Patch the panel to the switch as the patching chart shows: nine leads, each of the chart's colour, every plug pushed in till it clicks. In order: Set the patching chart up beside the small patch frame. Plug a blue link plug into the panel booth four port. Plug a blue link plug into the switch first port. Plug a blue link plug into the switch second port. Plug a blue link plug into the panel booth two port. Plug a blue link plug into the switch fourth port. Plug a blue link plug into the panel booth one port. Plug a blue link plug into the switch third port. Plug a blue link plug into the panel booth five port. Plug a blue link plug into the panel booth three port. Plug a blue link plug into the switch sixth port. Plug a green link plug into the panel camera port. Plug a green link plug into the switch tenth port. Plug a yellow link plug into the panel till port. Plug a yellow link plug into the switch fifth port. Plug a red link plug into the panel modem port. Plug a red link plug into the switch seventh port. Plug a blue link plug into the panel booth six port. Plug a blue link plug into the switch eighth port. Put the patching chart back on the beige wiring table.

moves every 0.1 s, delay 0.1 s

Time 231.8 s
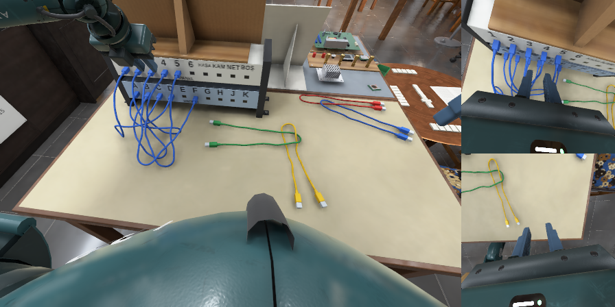C553 R586553309500598518600500504031e631523245 L449567373507584553599499487023e386519297 E508552

B488466502
B488467502
B489469501
B491474501
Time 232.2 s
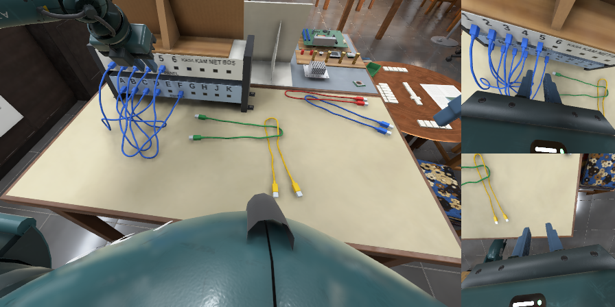C553 R586553309500598518600500504031e631523245 L449567373507584553599500487023e385519297 E508552

B493480501
L499501500 B496487501
hold
hold
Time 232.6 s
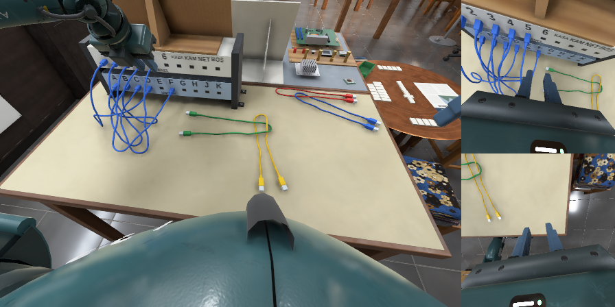C553 R586553309499598518600500504031e632523245 L449566373507584554599500487023e387519296 E508552

hold
hold
hold
hold
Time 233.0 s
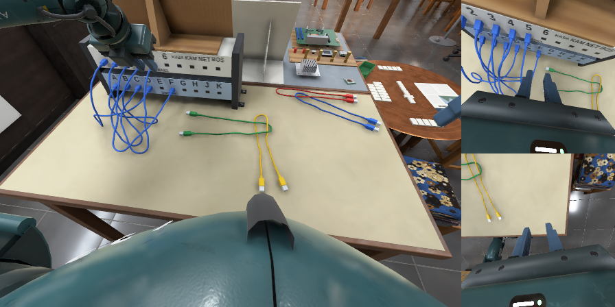C553 R586553309500598518600500504031e632523245 L449566373507584554599500487023e387519296 E508552

hold
R492506508500506500497
R483513516501513500496
R473520524501519499500
R468523529501523499500
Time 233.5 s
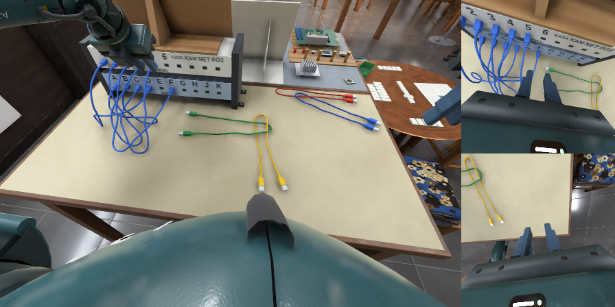C553 R583555313501598518600500495027e631522249 L449566373507584554599500487023e387519296 E508552

R466525531502526500500
R466525531502526500500
R466526531502526499500e471495546
R466525531502525499500e466495545
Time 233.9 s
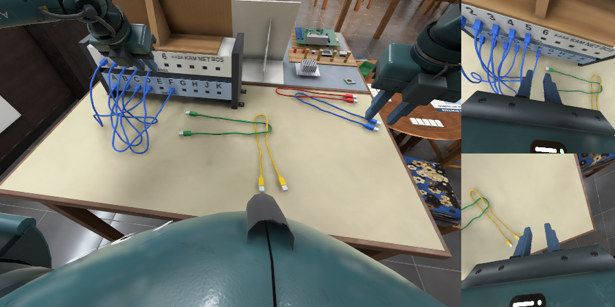C553 R569566325508598518592500460027e623519268 L449566373507584553599500487023e387519296 E508552

R465525531502525499500
R465525531502526499500
R465526531502526499500
R465525531502525499500
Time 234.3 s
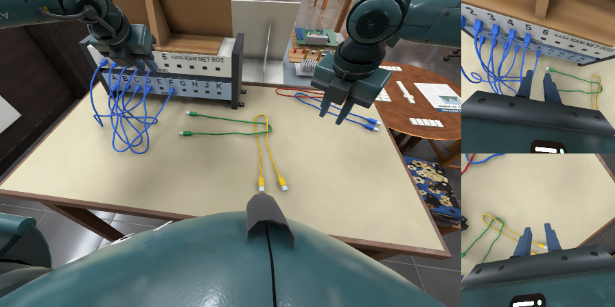C553 R556575336515598515575499433027e607519287 L449567373507584554599500487023e387519296 E508552

R465525531502525499500
R465525531502525498500e447512528
R465525530502525498500
R466524529502524499500
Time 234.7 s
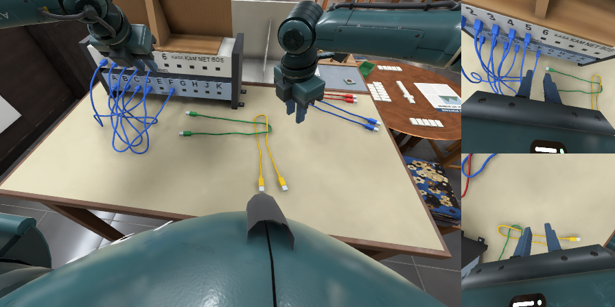C553 R539588351523597509541499409027e587524301 L449567373507584553599500487023e387519296 E508552

R473526523502520500500
R481527517501514500500
R491522509501507500500
R497514504
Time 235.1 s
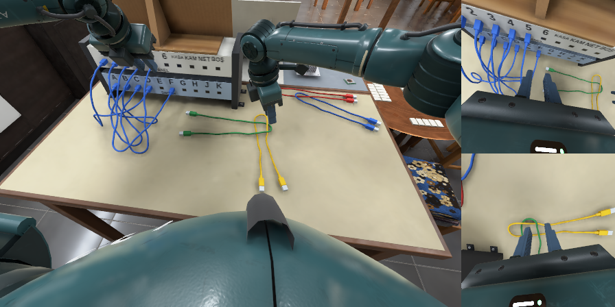C553 R527599360526597503513499401027e567533307 L449566373507584554599500487023e387519296 E508552

R500507501
hold
hold
hold
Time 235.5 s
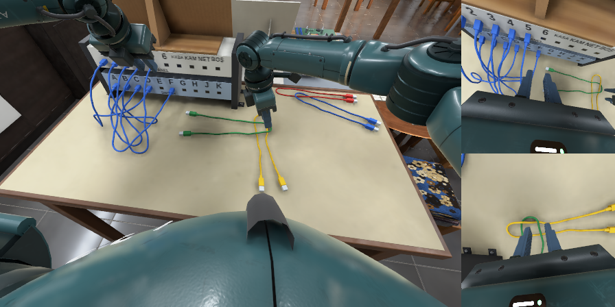C553 R526603361526597503511500401027e565535307 L449566373507584554599500487023e387519296 E508552

R497490500
R492482499
R487490498
R486505498
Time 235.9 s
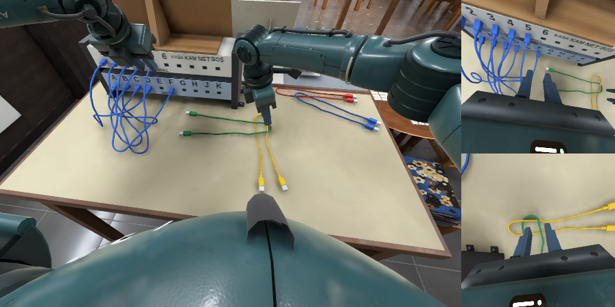C553 R525599361525597503511500401027e564534307 L449566373507584553599500487023e387519296 E508552

R491512499e489502501
R497510500e494502501
R500505500
R500502499500500500500
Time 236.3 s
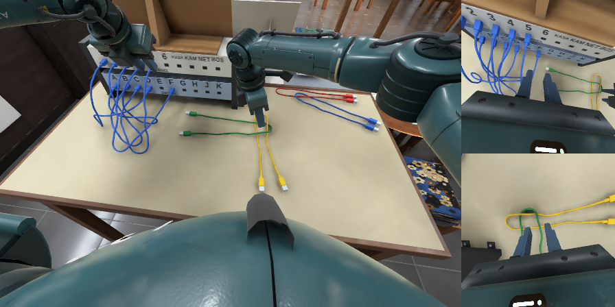C553 R521602360526597503511500401027e561534307 L449566373507584553599500487023e387519296 E508552

R500500500
hold
hold
R504511500500500500495
R507522501500500500493
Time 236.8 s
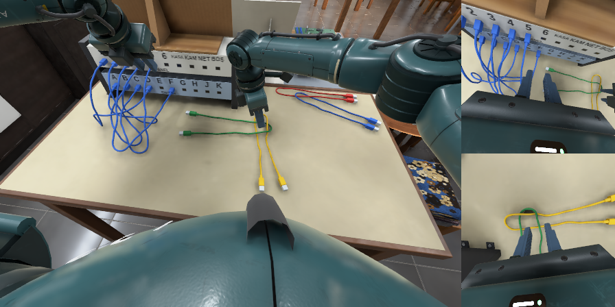C553 R521602360526597503511500401027e561535307 L449566373507584553599500487023e387519296 E508552

R507527501
R504524501
R502518500
R500512500
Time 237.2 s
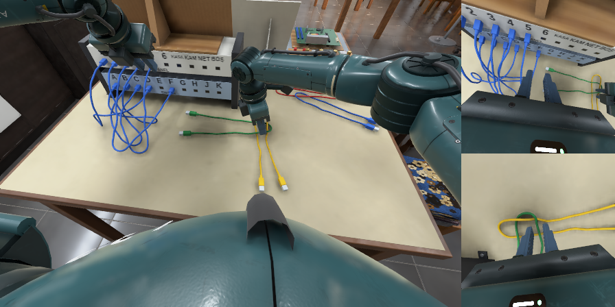C553 R524612361526597503511500401020e561540307 L449566373507584553599500487023e387519296 E508552

R500506500
hold
hold
R500501500500500500480
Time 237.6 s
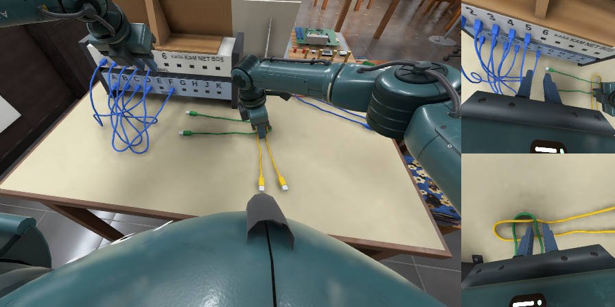C553 R524615361526597503511500401020e561542307 L449566373507584553599500487023e387519296 E508552

hold
hold
hold
hold
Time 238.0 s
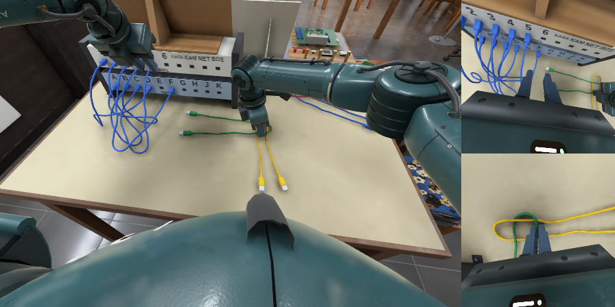C553 R524615360526597503511500401004e561542307 L449566373507584553599500487023e387519296 E508552

hold
hold
Re502508499
R500501500e502514499
Re503516498
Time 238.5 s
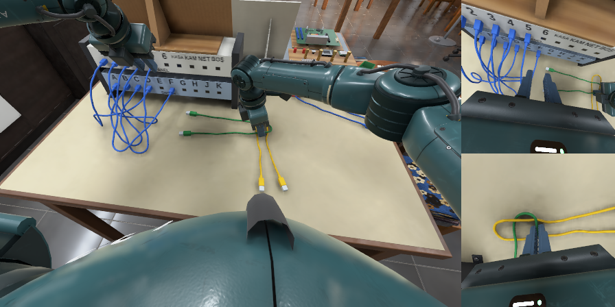C553 R524615361526597503511500401004e561543307 L449566373507584554599500487023e387519296 E508552

R500501499e501516499
R500497496500501503500e510510498
R500492491499503507500
R501488487499505509500
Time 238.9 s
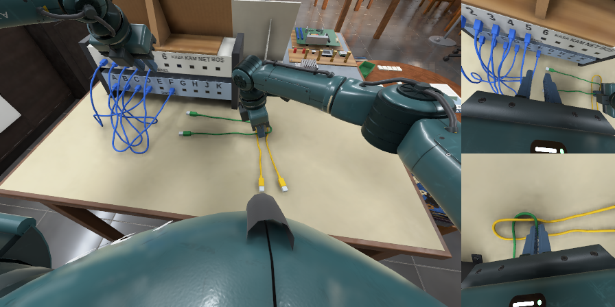C553 R524614359523597503510500400004e563549306 L449567373507584553599500487023e387519296 E508552

R500488483499507509500
R501490479500509508500
R501494475500511506500
R502498474500512504500
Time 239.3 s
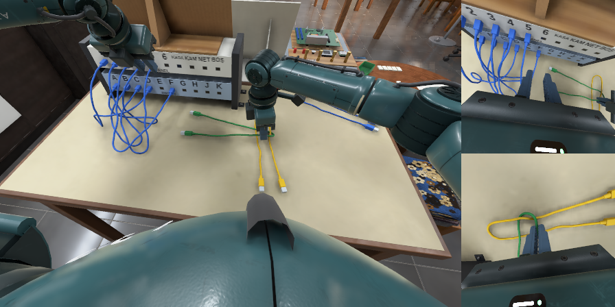C553 R524610352511599501499501400004e575549304 L449567373507584553599500487023e387519296 E508552

R501500473499512502500
R501501473499512502500
R501500473500512502500e518502493
R502500474500511501500e515505493
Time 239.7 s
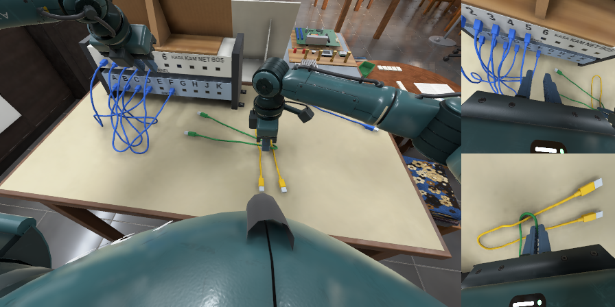C553 R524609341507600499481500402004e584552301 L449567373507584553599500487023e387519296 E508552

R500501476500510501500e508532488
R499501482500508501500e499548485
R501501488500505500500e495543486
R501500494500503500500e495523492
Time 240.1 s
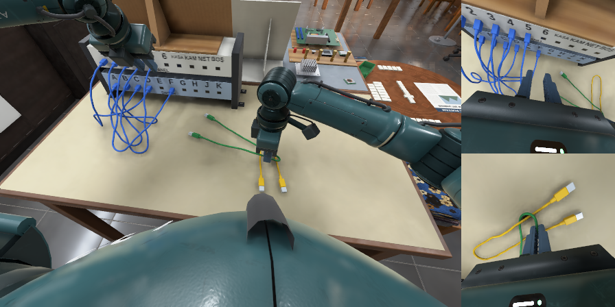C553 R525609332505600499468500405004e587562296 L449566373507584553599500487023e387519296 E508552

Re497509497
hold
R500500500
R500501500
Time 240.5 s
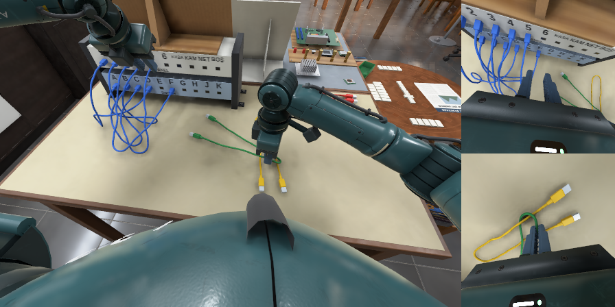C553 R525609331505600498466500406004e586568294 L449566373507584554599500487023e387519296 E508552

R501506500500499500500
R502513500
R502514500500499500500
R501510500500499500516
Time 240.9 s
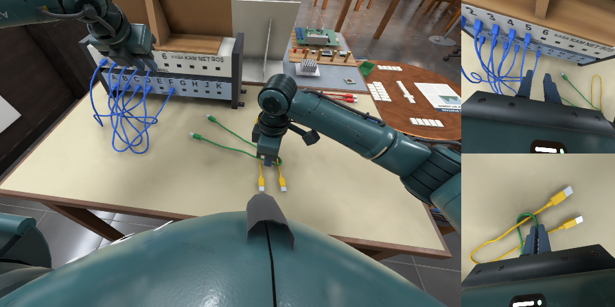C553 R526613331505600498467500406004e586569293 L449566373507584553599500487023e387519296 E508552

R500505500500499500500
R500502500
hold
R500499500
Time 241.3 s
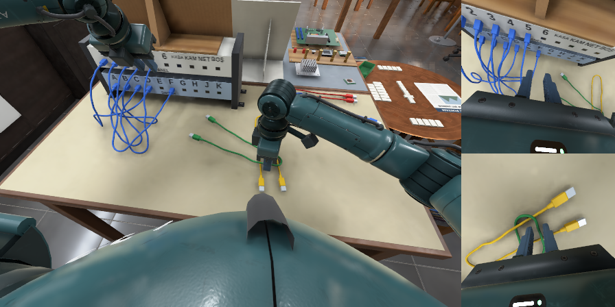C553 R526615331505600498468500405020e587570293 L449566373507584553599500487023e387519296 E508552

R500489500
R500477501500499500500
R500466505500495500500
R501461511500490500503e500473512
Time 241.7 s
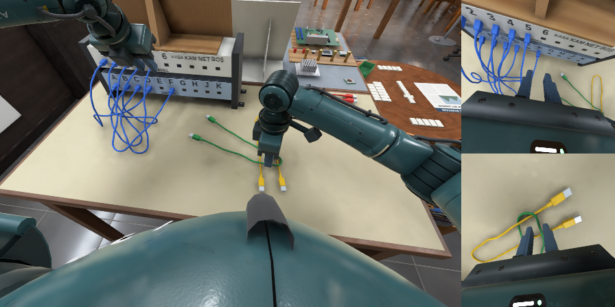C553 R526608331505600499469500405020e587569294 L449566373507584553599500487023e387519296 E508552

R502462515499485500500e502461514
R503467517499483500500e503457513
R503472516500485500500e503461509
R502477513500487500500e501469506
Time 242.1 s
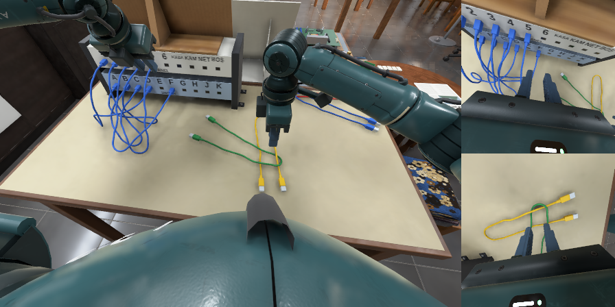C553 R527593337506600499490500400023e587554299 L449566373507584553599500487023e387519296 E508552

R501484509500491500500e499479504
R500491506500495500500e498491502
R500496503500497500500
R501498501500499500500
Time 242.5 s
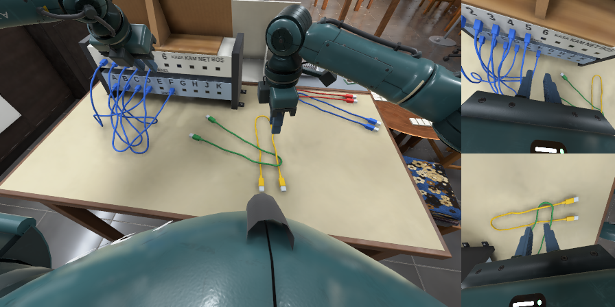C553 R527587341506600500502500400023e587546301 L449567373507584553599500487023e387519296 E508552

hold
R500500500
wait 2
R501501504500492499500
R502502509500483498503
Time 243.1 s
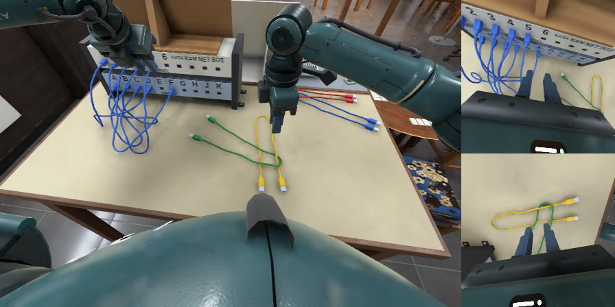C553 R527587341506600500502500400023e587546301 L449567373507584553599500487023e387519296 E508552

R502502514500474498500
R502503516501469497500
R502504517501467497500
R502504517501467497500
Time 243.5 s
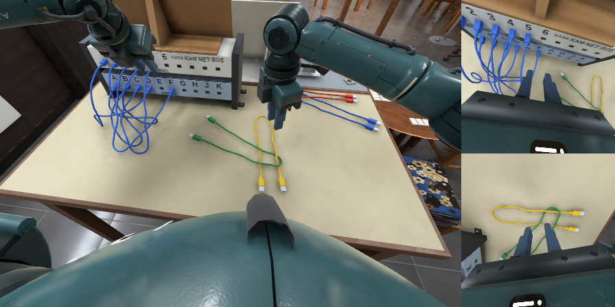C553 R528588346508600503536500407026e585544302 L449567373507584553599500487023e387519296 E508552

R502504517502466497500
R502503517503466497500e501495500 L502501499500499500500
R501503516503466498500e502495500 L511504494498494500500
R502503516503466498500e504495499 L522508488495489500503
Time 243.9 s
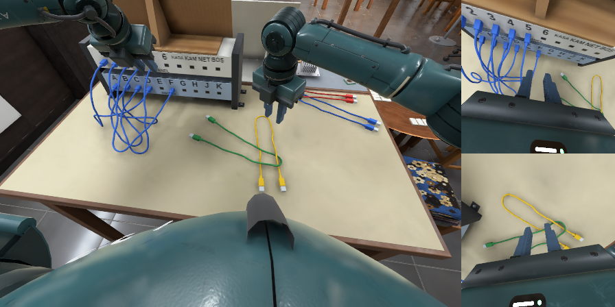C553 R529590353509599511575500434026e584543302 L449567373507584554599500488023e387519296 E508552

R502504516503467498500 L534512483493483500500
R501504516503467499500 L542516479491478499500
R500504515503466500500 L545517476491476498500
R500504514503466500500 L545517475490475498500
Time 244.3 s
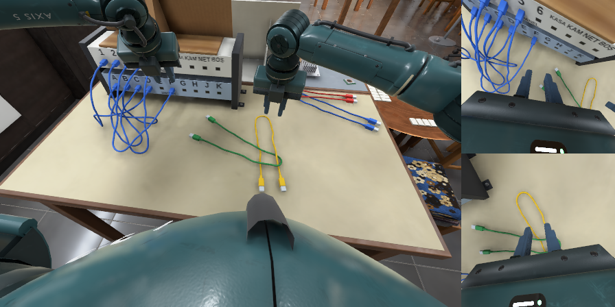C553 R529591360505598519597500478026e585542302 L462571366496589546599499511026e398515306 E508552

R500504514504466500500 L546517474490475497500e549496525
R501504514503466501500 L547518475491475496500
R501503514503466501500 L547518474492475495500
R500503513503466501500 L547518474492475494500
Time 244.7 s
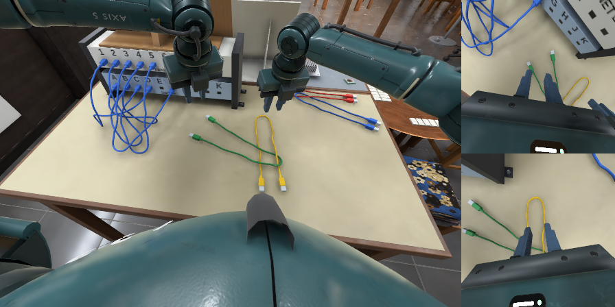C553 R529593366493597524596500526026e588543301 L480578356485594530589500545026e418514316 E508552

R500504513503466502500e501503499 L547518474492475493500
R501504513503466503500e499503500 L547517474493475492500
R502503512503466503500e497502501 L547517473494475492500
R501503512502466503500e490505503 L547518473494475491500
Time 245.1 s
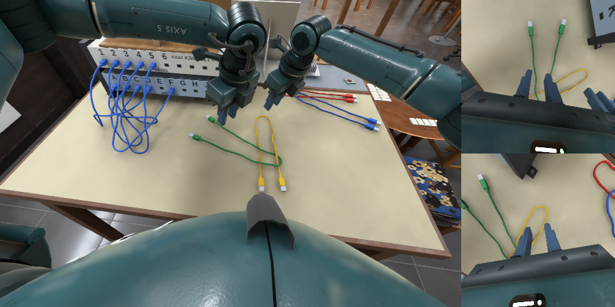C553 R530595371479595521572500569026e588545300 L500586345486598513567500574026e436519322 E508552

R502503512502466503500e484505506 L546518473495476491500
R502505512502467503500e479504507 L545518474496476491500
R502510510501472503500e475502507 L537521479497481492500
R501515507501478502500 L527523484498486494500
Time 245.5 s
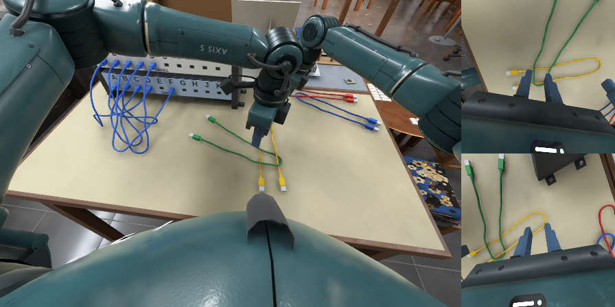C553 R531596376467594511532500595026e582547303 L520593333495600502536500593026e449525323 E508552

R501516504501487501500 L514520493499492497500
R501513502 L505514497
L500507500
R500502500
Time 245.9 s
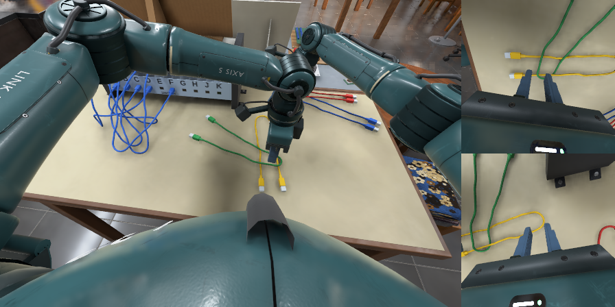C553 R531602378463593504511500599026e574549304 L527602329500600500523500597026e454530323 E508552

hold
hold
hold
R496509505500500500497 L500511501500501500496
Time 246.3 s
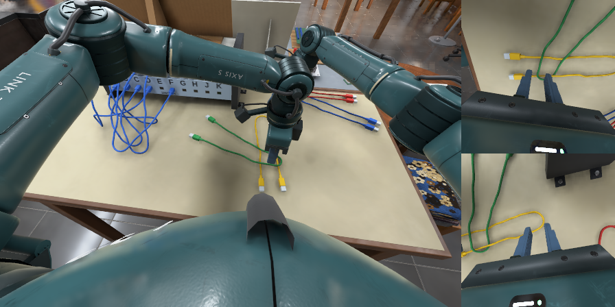C553 R531603378463593504511500599026e574549304 L527602329500600500523500597026e454531323 E508552

R493519510500500500496 L501522501500501500494
R492524510 L501528501
R496523507 L501525501
R499517503 L500519500
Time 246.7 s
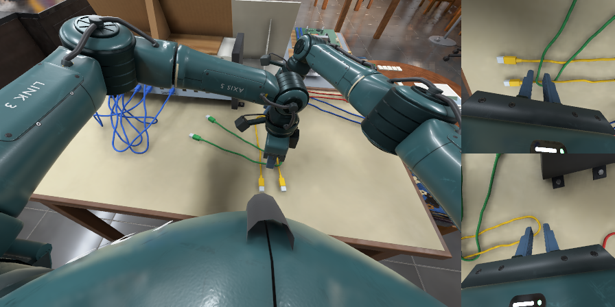C553 R529611381463593504511501599022e564550306 L527611329500600500524500597020e455535323 E508552

R499512501 L500512501
R500506500 L500506500
hold
hold
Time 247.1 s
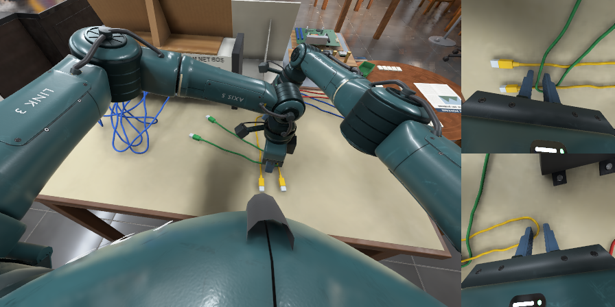C553 R528615382463593504511500599022e556551306 L527615330500600500524500597020e456538323 E508552

R500500501500501499478 L500502500500500500480
hold
R500500500500500500500
hold
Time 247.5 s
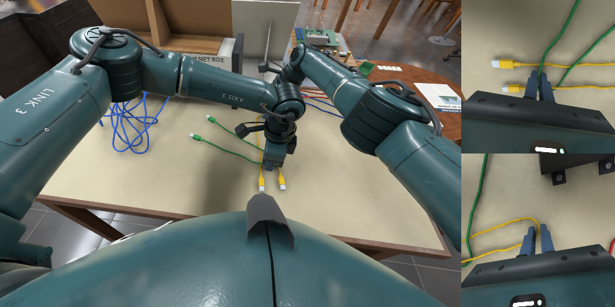C553 R528615382464593504512500599008e556551306 L527615329500600500524500597005e456538323 E508552

hold
hold
hold
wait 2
R500500501
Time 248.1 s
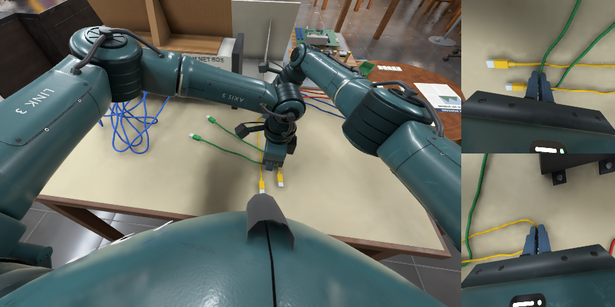C553 R528615382463593504512500599004e557551306 L527615329500600500524500597004e456538323 E508552

hold
hold
hold
Re500504498
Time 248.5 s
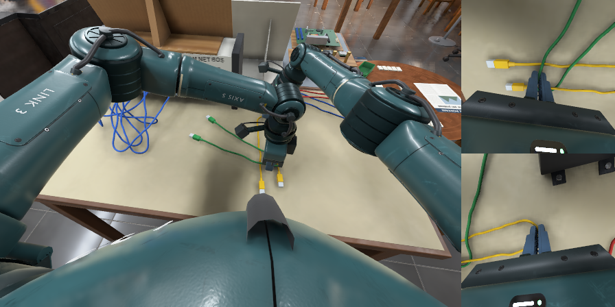C553 R528615382463593504512500599004e556551306 L527615329500600500524500597004e456538323 E508552

hold
hold
hold
Re497503499
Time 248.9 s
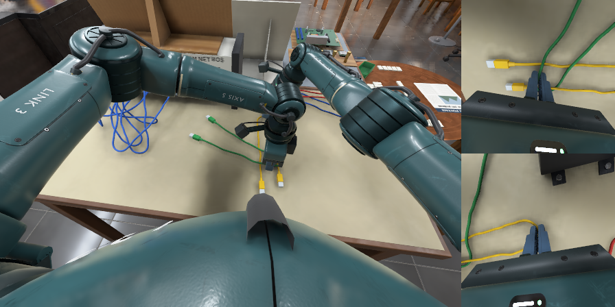C553 R528615382463593504512500599004e556552306 L527615329500600500524501597004e456538323 E508552

Le501497500
R500501500500500500500
Re497502500
hold
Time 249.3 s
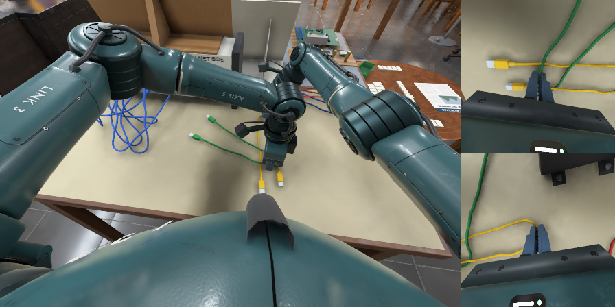C553 R528615382463593504512500599004e556553306 L527615329500600499524501597004e457537323 E508552

hold
hold
Re496501500
hold
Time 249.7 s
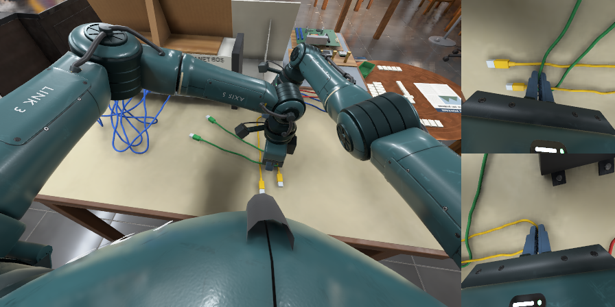C553 R528615382463593505512500599004e555553306 L527615329500600499524501597004e457537323 E508552

hold
hold
Re496500500
R500498501 L500499497501502500500
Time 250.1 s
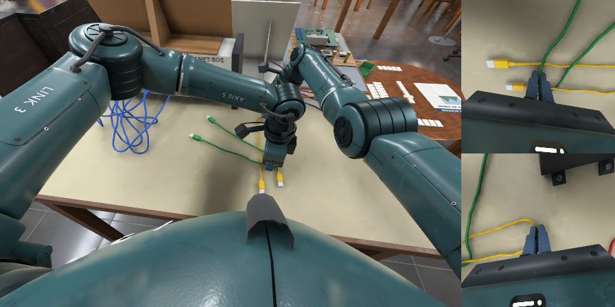C553 R529615382463593505512500599004e554553305 L527615329500600499524501597004e457537323 E508552

R500496501 L499493489501506500500
R501493502e501487504 L499489480500510500500
R501493502e502483503 L499488474499512500500
R501496502e503486502 L499492471499512500500
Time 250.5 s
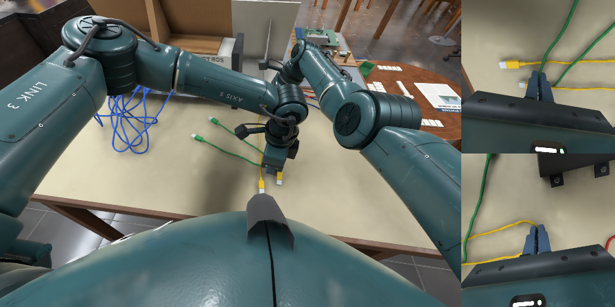C553 R528614382463593504512500599004e553551306 L527613325500600501531499595004e456535323 E508552

R501499501e502493500 L498496471500513500500
Re500499499 L498498470500513500500
L499498470500513500500
L499500470499512500500
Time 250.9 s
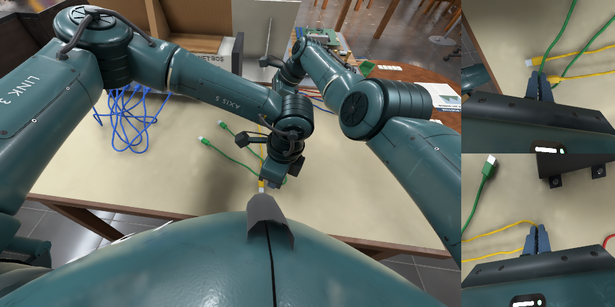C553 R528612383463593505512500599004e554546306 L526610313500600500549499587004e455532323 E508552

L499500470499513500500
L499499470499513500500
L500499472500512500500
L500499478500509500500
